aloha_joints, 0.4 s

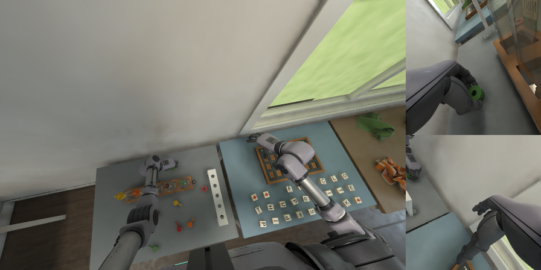R joints -27 42 131 35 -58 1, 351 -330 1092, 0 0 -100, 91 42 0, 96, tips 15 -12 123, 26 105 124, 5 106 125, -16 106 122, -40 102 103. L joints 14 1 47 44 -58 -98, 398 173 787, 0 0 -100, -27 96 0, 31, tips 14 -22 124, 22 -68 126, 5 -68 125, -11 -40 62, -27 -38 56. Torso joints 702. Base. Camera 215 -11 1789, 36 -7 -93, -20 -98 0
[0.241, 0.016, 0.817, 0.770, -1.016, -1.709, 0.32, 0.014, -0.022, 0.124, 0.022, -0.068, 0.126, 0.005, -0.068, 0.125, -0.011, -0.040, 0.062, -0.027, -0.038, 0.056, -0.478, 0.725, 2.290, 0.619, -1.018, 0.022, 1.00, 0.015, -0.012, 0.123, 0.026, 0.105, 0.124, 0.005, 0.106, 0.125, -0.016, 0.106, 0.122, -0.040, 0.102, 0.103, 0.702, 0.000, 0.000, 0.000]

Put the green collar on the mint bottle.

[-0.046, 0.025, 1.447, 0.601, -1.047, -1.110, 0.16, 0.017, -0.042, 0.119, 0.021, -0.056, 0.123, 0.005, -0.058, 0.122, -0.011, -0.040, 0.058, -0.027, -0.039, 0.053, -0.478, 0.725, 2.291, 0.619, -1.018, 0.022, 1.00, 0.015, -0.012, 0.123, 0.026, 0.105, 0.124, 0.005, 0.106, 0.125, -0.016, 0.106, 0.122, -0.040, 0.102, 0.103, 0.702, 0.000, 0.000, 0.000]
